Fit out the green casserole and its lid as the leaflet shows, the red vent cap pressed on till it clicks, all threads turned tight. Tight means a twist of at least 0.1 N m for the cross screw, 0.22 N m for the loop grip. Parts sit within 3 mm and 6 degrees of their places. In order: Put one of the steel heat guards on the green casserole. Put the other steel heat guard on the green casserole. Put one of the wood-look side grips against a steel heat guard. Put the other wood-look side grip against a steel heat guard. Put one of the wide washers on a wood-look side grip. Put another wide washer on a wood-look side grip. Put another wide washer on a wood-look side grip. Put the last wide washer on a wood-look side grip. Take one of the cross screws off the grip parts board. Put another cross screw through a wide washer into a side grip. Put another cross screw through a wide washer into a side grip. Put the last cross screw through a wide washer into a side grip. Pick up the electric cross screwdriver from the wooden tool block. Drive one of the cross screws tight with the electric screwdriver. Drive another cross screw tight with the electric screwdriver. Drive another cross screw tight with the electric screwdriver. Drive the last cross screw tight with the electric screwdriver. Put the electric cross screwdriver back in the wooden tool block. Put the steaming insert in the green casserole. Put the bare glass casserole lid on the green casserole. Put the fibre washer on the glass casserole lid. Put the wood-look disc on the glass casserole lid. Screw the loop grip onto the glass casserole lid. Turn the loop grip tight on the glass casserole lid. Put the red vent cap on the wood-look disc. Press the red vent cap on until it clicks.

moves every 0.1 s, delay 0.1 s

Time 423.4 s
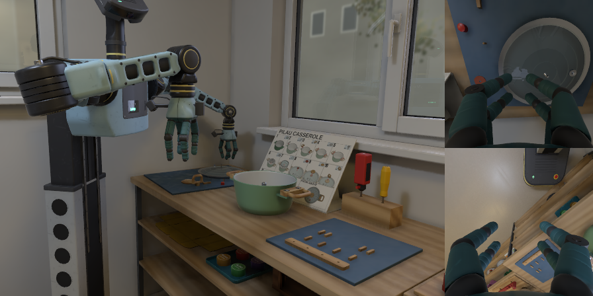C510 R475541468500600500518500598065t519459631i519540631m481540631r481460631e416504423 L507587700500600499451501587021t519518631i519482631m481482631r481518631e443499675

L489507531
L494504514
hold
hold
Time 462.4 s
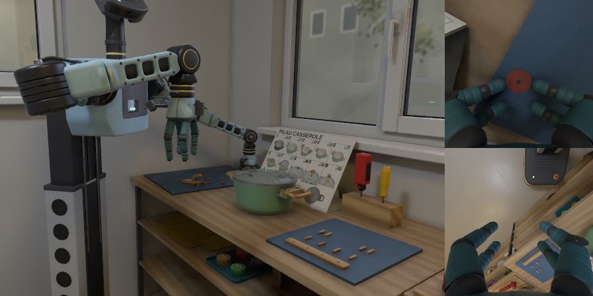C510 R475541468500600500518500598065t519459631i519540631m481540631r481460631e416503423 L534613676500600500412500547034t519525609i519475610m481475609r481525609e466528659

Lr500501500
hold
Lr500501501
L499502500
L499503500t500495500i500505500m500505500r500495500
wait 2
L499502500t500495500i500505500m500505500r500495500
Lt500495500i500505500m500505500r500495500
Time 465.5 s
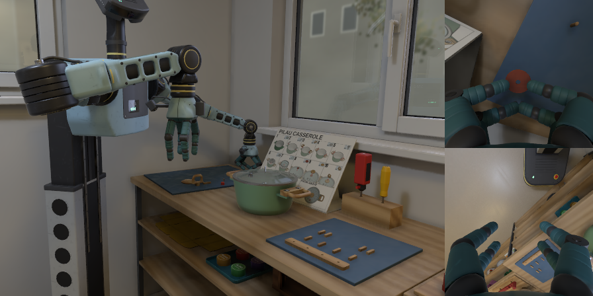C510 R475541468500600500518500598065t519459631i519540631m481540631r481460631e416503423 L533595676501600500416500555021t519518608i519480609m481494608r481506608e458516668

L483441459499517501500
L495453440499517501500
L507463428499517501500
L516474421499517501500
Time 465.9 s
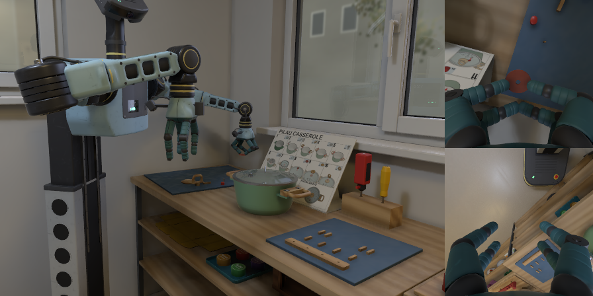C510 R475541468500600500518500598065t519459631i519540631m481540631r481460631e416503423 L529577664501600501428500570021t519518608i519480609m481494608r481506608e454508671

L520483417499517501500
L522489415499517501500
L522492414499517500500
L522493414499517500500
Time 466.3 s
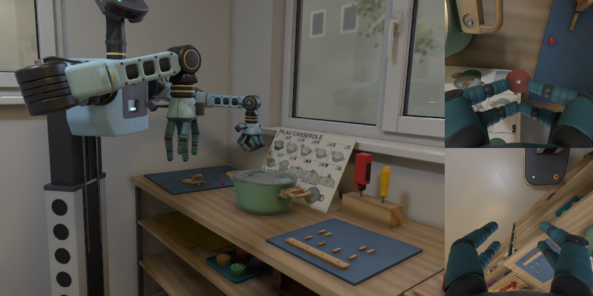C510 R475541468500600500518500598065t519459631i519540631m481540631r481460631e416503423 L535572637500600500442500582021t519518608i519480609m481494608r481506608e465517664

L522494414500517499500t500497499i500507496
L522494414500517499500
L522495414500517499500
L521495415499517500500
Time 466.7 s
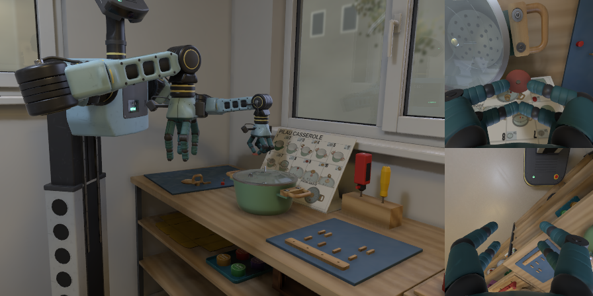C510 R475541468500600500518500598065t519459631i519540631m481540631r481460631e416503423 L542570610500600500459500591021t519518609i519481609m481494608r481506608e480524648

L520496419499516500500
L516501433500514499500
L512506451500511499500
L506507472
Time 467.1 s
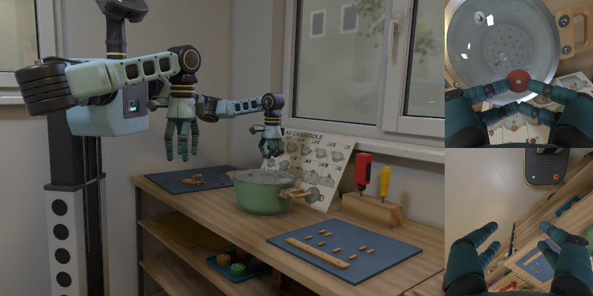C510 R475541468500600500518500598065t519459631i519540631m481540631r481460631e416503423 L549569585499600500475500597021t519518609i519481609m481494608r481506608e490525630

hold
L500501497499501499500
L499500501
hold
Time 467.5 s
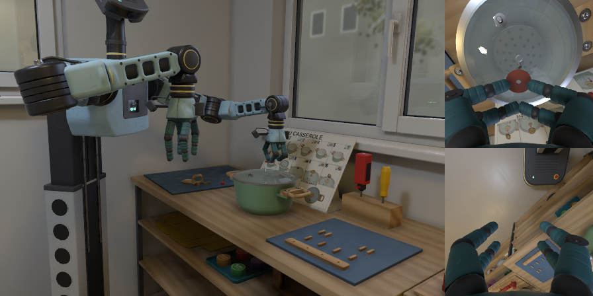C510 R475541468500600500518500598065t519459631i519540631m481540631r481460631e416503423 L550571580500600500479500598021t519518609i519481609m481494608r481506608e490525628

L499500501
hold
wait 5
L492502500
L486504498
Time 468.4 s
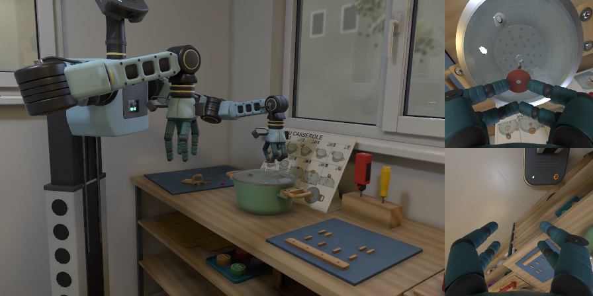C510 R475541468500600500518500598065t519459631i519540631m481540631r481460631e416503423 L550571580500600500479500598021t519518609i519481609m481494608r481506608e490525628

L485507498
L488507499
L493506500
hold
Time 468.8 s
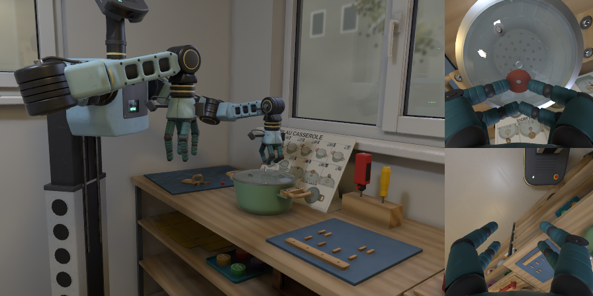C510 R475541468500600500518500598065t519459631i519540631m481540631r481460631e416503423 L546573579500600500479500598021t519518609i519481609m481494608r481506608e489527630

hold
hold
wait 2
L499501501
L499502501
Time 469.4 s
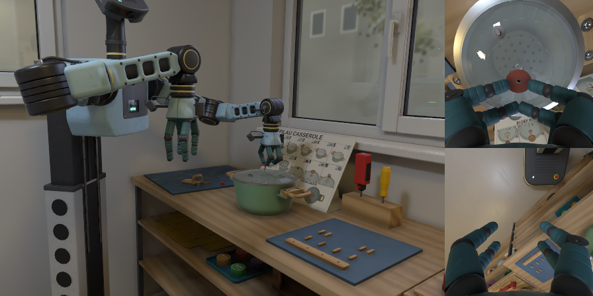C510 R475541468500600500518500598065t519459631i519540631m481540631r481460631e416503423 L545574579500600500479500598021t519518609i519481609m481494608r481506608e489527630

L499503501
hold
L499502500
hold
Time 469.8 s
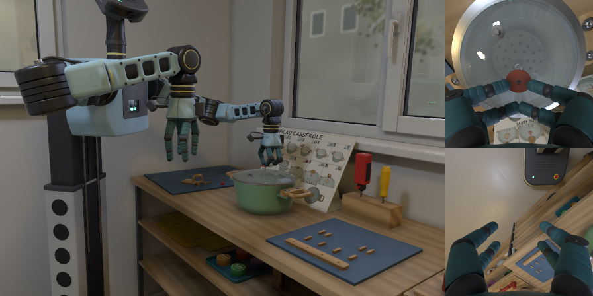C510 R475541468500600500518500598065t519459631i519540631m481540631r481460631e416503423 L545575579500600500479500598021t519518609i519481609m481494608r481506608e488527630

L499502500
L499503500
L499505501
L499499501
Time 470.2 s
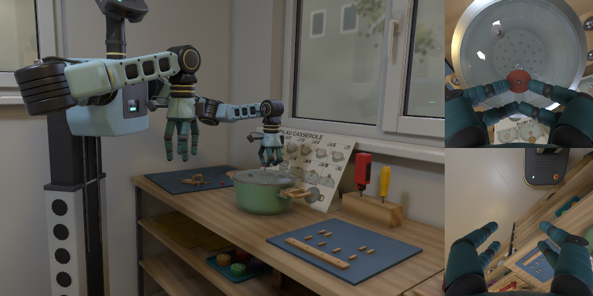C510 R475541468500600500518500598065t519459631i519540631m481540631r481460631e416503423 L545575579500600499479500598021t519519609i519481608m481494608r481506608e488527630

hold
hold
hold
hold
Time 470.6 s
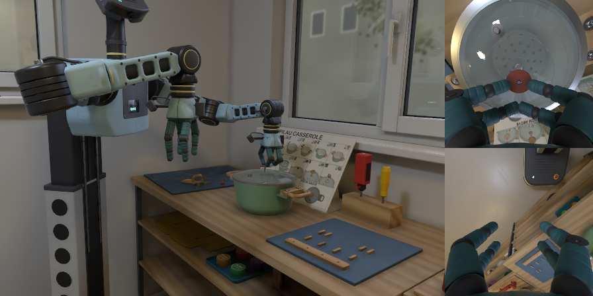C510 R475541468500600500518500598065t519459631i519540631m481540631r481460631e416503423 L545575579500600500479500598021t519519609i519481608m481494608r481506608e488527630

hold
L498500500
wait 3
L499500500
hold
L500500500
hold
L500500501
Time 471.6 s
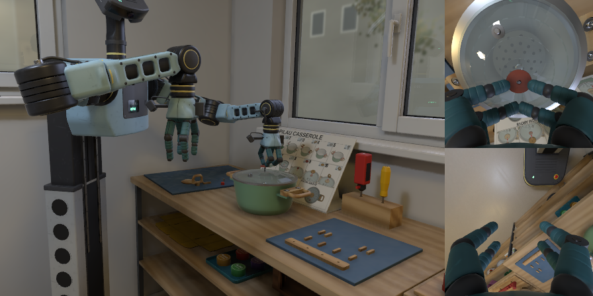C510 R475541468500600500518500598065t519459631i519540631m481540631r481460631e416503423 L545575579500600500479500598021t519519609i519481608m481494608r481506608e488527630

L500500502i500505498
hold
L498499502
hold
L497499501
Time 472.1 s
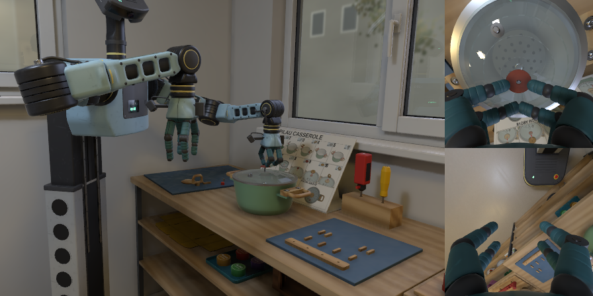C510 R475541468500600500518500598065t519459631i519540631m481540631r481460631e416503423 L545575579500600500479500598021t519518609i519481609m481494608r481506608e488527630

hold
L498500500
L498500500
hold
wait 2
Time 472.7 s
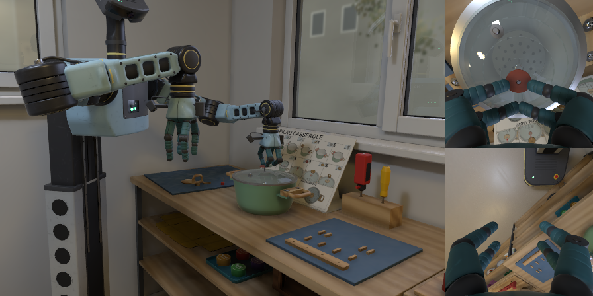C510 R475541468500600500518500598065t519459631i519540631m481540631r481460631e416503423 L545575579500600500479500598021t519518609i519481609m481494608r481506608e488527631

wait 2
L499500500
hold
L499501500
L499502501
L499503501
L499504501
L499505501
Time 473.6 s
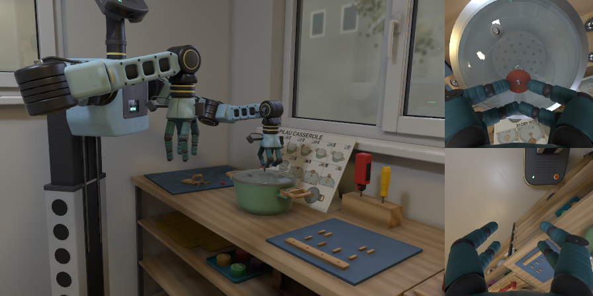C510 R475541468500600500518500598065t519459631i519540631m481540631r481460631e416503423 L545576579500600500479500598021t519518609i519481609m481494608r481506608e488528630

L499506501
L499506501
L499506501
L499506500
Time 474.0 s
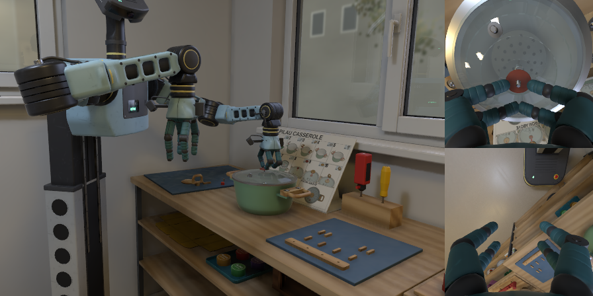C510 R475541468500600500518500598065t519459631i519540631m481540631r481460631e416503423 L545578579500600500479500598021t519518609i519481609m481494608r481506608e488529630

L499505500
hold
L499502501
hold
